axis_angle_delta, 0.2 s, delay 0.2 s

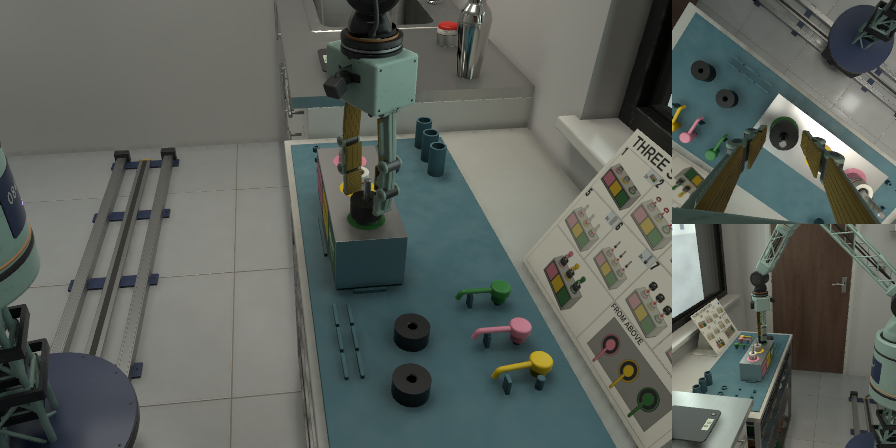R 731 -295 177, 0 -1 -100, -31 95 -1, 68. Base. Camera 413 -1088 716, 26 77 -58, 95 -31 0

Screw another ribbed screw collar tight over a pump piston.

position: -0.6 -4.3 7.1; rotation: 0.00 0.02 1.00 22.8
base: 0.0 0.0 0.0
